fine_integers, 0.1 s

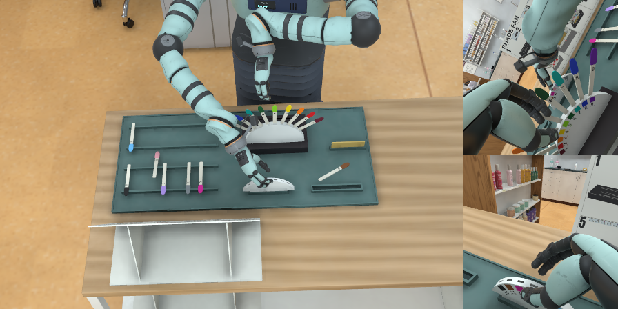R 659 43 94, -12 63 -77, 98 18 0, 26, tips 12 20 104, 20 59 105, 5 59 105. L 446 12 201, 10 24 -97, -99 0 -10, 15, tips 13 -25 104, 20 -53 105, 5 -54 105. Base. Camera 1625 192 1605, -56 -14 -82, -17 98 -6
65892,4294,9351,-16284,-19517,-5898,2640,1243,1990,10427,1997,5879,10535,545,5903,10500,44581,1239,20081,-20604,20309,1432,1545,1305,-2548,10416,1990,-5331,10481,522,-5374,10529,0,0,0

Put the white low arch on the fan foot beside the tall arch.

65987,4242,8769,-16272,-19515,-5890,2659,1254,1971,10429,1995,5883,10534,544,5907,10497,44575,1243,20083,-20605,20312,1430,1499,1320,-2565,10396,1993,-5326,10483,565,-5385,10559,-9,-2,-1
